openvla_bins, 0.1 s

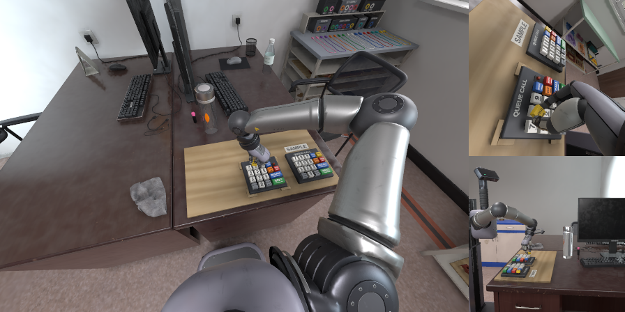R 81 23 590, -17 52 84, 93 35 -3, 8, tips 13 23 104, 13 51 106, 5 37 54, -8 36 48. Base. Camera 572, 0 -57 -82

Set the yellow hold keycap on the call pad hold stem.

141 127 130 128 115 110 0 128 128 128 128 128 128 128 128 128 128 128 128 128 128 128
